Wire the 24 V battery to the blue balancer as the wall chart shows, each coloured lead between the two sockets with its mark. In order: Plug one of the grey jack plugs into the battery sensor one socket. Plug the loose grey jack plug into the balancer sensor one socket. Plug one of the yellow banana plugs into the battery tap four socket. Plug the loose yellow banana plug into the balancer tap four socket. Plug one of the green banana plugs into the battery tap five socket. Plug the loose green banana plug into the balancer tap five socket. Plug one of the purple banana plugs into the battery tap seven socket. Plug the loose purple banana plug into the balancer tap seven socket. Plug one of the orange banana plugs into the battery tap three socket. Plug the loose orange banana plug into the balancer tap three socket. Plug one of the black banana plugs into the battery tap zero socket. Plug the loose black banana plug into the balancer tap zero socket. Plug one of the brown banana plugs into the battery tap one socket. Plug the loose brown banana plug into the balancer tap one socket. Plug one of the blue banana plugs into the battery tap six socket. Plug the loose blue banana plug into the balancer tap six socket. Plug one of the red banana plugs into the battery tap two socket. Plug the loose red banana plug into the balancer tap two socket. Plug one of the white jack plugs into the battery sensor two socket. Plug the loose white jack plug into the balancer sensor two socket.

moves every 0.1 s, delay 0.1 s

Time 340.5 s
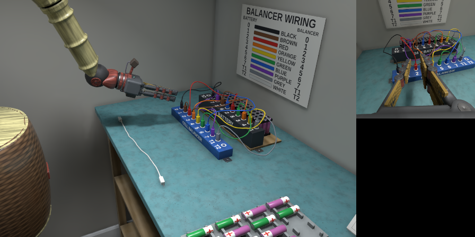C528 R490611517593534514515499401024e391497466

R475493504500522504500
R476493504500522507500
R477494504502521512500
R478495504503521516500
R479496503505520520500
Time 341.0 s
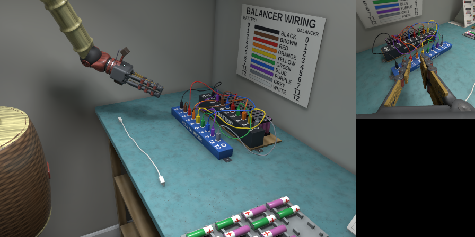C528 R478609519585548481478500402024e387491477

R480497503507520522500
R481497503510520523500
R481497503511520524500
R480497502513520523500
R480498501515520522500
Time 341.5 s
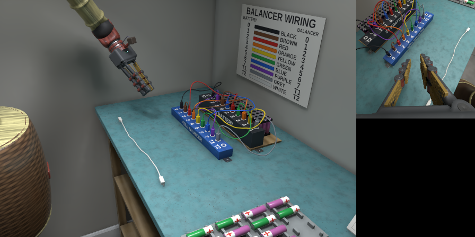C528 R469608521555577468449500414024e390483478

R480499500516520521500
R479499500517520520500
R479500500519519518500
R478500500520519517500
R476502499521519516500
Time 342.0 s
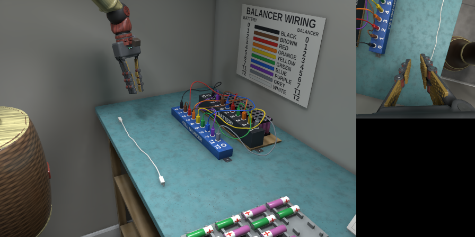C528 R457609522513598484421501439024e395475469

R475503500522518515500
R473506500521515513500
R472508501519512510500
R474510502512508506500
R480511502506504503500
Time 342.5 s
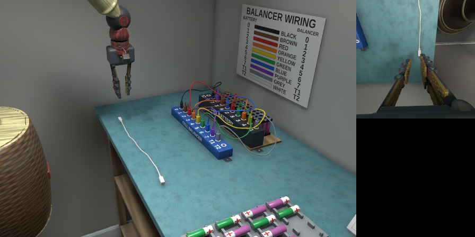C528 R445612522494599514409500459024e393472460

R489507501
R496502500
hold
hold
R500513498501499500500
